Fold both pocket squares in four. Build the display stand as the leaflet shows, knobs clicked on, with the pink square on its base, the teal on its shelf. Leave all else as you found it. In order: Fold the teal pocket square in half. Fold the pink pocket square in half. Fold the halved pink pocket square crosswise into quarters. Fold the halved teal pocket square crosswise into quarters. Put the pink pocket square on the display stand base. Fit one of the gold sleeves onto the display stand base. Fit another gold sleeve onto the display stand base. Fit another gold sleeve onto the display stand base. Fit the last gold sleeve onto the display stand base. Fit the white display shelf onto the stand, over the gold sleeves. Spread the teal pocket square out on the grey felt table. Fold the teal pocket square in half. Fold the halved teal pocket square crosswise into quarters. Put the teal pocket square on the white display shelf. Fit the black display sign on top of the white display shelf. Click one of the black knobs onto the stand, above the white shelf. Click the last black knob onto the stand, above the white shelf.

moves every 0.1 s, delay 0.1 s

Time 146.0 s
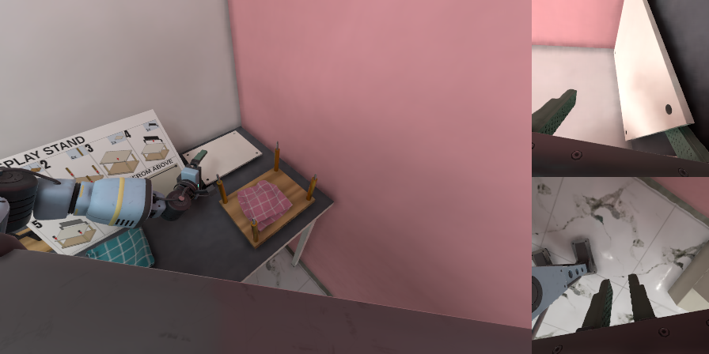C550 R578724219500600500599500486022e619604219 L442629377514521597479596483110e385566294 E508550

L500500500
hold
L500499500500500500482
hold
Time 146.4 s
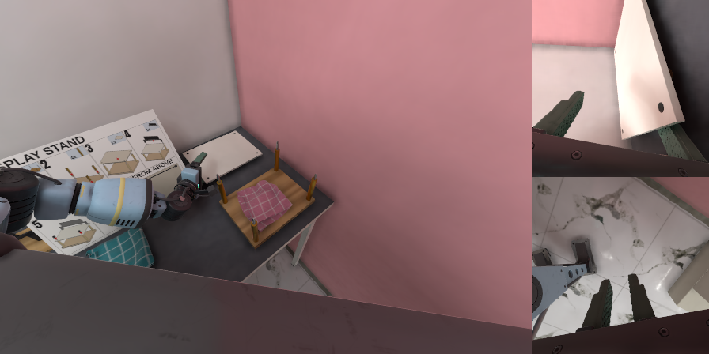C550 R578724219500600500599500486022e619604219 L442629377513521597479596482092e385566294 E508550

hold
hold
L500500500500500500481
hold
